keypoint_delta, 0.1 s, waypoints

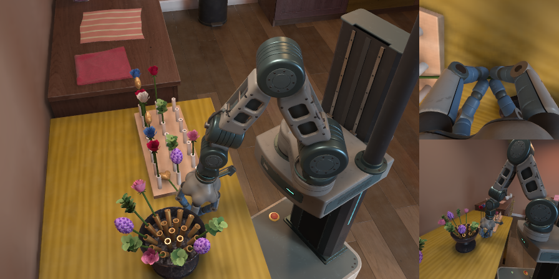R -42 1023 719, -22 98 1, -19 -3 -98, 8, tips 0 -14 157, 15 0 157, 0 13 157, -14 0 156. Base. Camera 1847, 0 71 70, 100 0 0

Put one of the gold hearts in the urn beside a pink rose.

R511500494498500489504500504t500503499i496500498m500493497r503500499 B500500500
